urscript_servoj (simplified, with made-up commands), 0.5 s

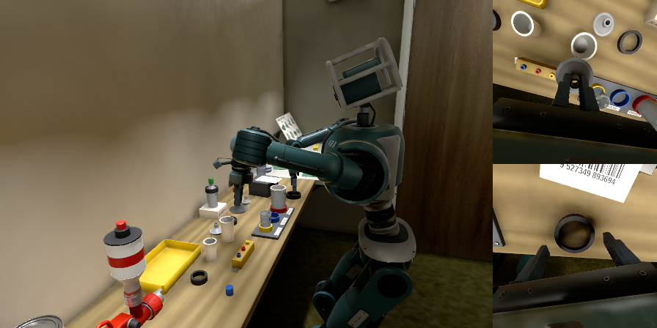R joints 99 86 -113 125 83 -79 24, 328 -369 58, -1 0 -100, 26 -97 0, 90. L joints 115 35 -111 110 -80 76 -106, 443 123 171, 13 1 -99, 5 -100 0, 16. Torso joints 397. Base. Camera 66 1090 606, 32 -91 -28, -95 -32 -5
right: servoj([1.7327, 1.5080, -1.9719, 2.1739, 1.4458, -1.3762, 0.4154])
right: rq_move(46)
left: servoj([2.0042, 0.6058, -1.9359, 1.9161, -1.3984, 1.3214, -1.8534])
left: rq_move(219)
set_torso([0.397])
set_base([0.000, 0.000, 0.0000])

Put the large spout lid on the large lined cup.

right: servoj([1.7227, 1.5042, -1.9803, 2.1733, 1.4316, -1.3586, 0.4215])
left: servoj([2.0141, 0.2612, -1.8370, 1.8106, -1.3113, 1.3156, -1.7482])
left: rq_move(239)
set_torso([0.396])
set_base([0.000, 0.000, -0.0001])
